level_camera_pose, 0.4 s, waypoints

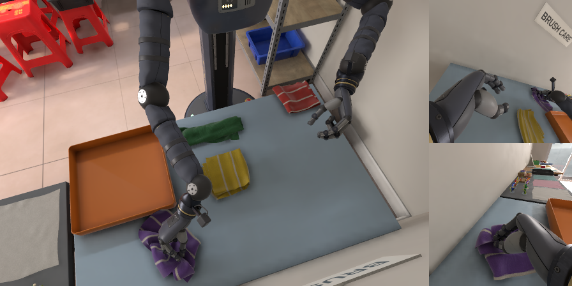R -132 800 37, 13 79 -60, -94 -11 -34, 0, tips 15 37 126, 24 50 126, 7 51 127, -10 40 65, -21 39 59. L 284 646 373, -81 43 -41, -45 0 89, 30, tips 15 -24 124, 24 -69 125, 6 -70 125, -10 -40 66, -22 -39 59. Base. Camera 847, -3 89 45, 100 3 0
R467700259513579440406489466000t500500500i500500500m500500500r500500500l500500500 L571661343419543459455500589030t500500500i500500500m500500500r500500500l500500500 B500500500

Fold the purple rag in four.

R466700259513579440406489466000t502519493i497491497m499491495r500500496l501500496 L571662343419543459455500589030m500501500
